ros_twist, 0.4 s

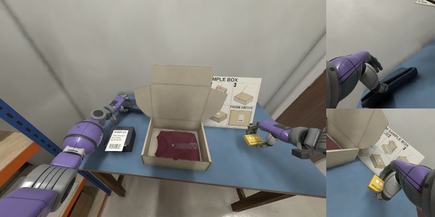R 397 -432 120, 17 1 -98, 98 8 17, 39, tips 14 18 124, 21 73 125, 4 72 125, -12 72 121. L 746 166 77, 61 -28 -74, -67 31 -67, 47, tips 15 -15 124, 21 -77 126, 4 -77 125, -12 -78 122. Base. Head -6 41. Camera 167 -9 532, 75 -8 -66, -10 -99 0

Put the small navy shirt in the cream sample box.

right_twist: {linear: {x: 0.000, y: 0.000, z: 0.000}, angular: {x: 0.00, y: 0.00, z: 0.00}}
right_gripper: {position: 0.024}
right_thumb: {thumb_x: 0.003, thumb_y: 0.000, thumb_z: -0.002}
right_index: {index_x: 0.003, index_y: 0.001, index_z: 0.002}
right_middle: {middle_x: 0.000, middle_y: 0.000, middle_z: 0.000}
right_ring: {ring_x: 0.000, ring_y: 0.000, ring_z: 0.000}
left_twist: {linear: {x: -0.006, y: 0.002, z: -0.023}, angular: {x: 0.12, y: 0.27, z: 0.00}}
left_gripper: {position: 0.029}
left_thumb: {thumb_x: 0.000, thumb_y: -0.014, thumb_z: 0.000}
left_index: {index_x: 0.000, index_y: 0.023, index_z: 0.000}
left_middle: {middle_x: 0.000, middle_y: 0.017, middle_z: 0.000}
left_ring: {ring_x: 0.000, ring_y: 0.020, ring_z: 0.000}
cmd_vel: {linear: {x: 0.000, y: 0.000}, angular: {z: 0.000}}
head: {pan: 0.00, tilt: 0.00}
